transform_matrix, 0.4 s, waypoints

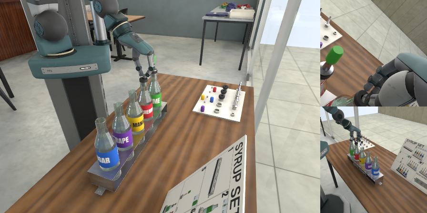R 308 318 244, 0 0 -100, 64 77 0, 4, tips 15 37 124, 24 57 125, 6 57 125. Base. Camera 935 236 506, -82 18 -54, 22 97 -1
matrix: -0.767 0.642 0.001 0.308 0.642 0.767 0.000 0.318 -0.001 0.000 -1.000 0.244; gripper: 0.004; thumb: 0.015 0.037 0.124; index: 0.024 0.057 0.125; middle: 0.006 0.057 0.125
base: 0.000 0.000 0.000

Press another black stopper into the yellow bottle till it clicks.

matrix: -0.788 0.616 0.001 0.310 0.616 0.788 0.001 0.345 0.000 0.001 -1.000 0.261; gripper: 0.038; thumb: 0.015 0.020 0.124; index: 0.024 0.073 0.125; middle: 0.006 0.073 0.125
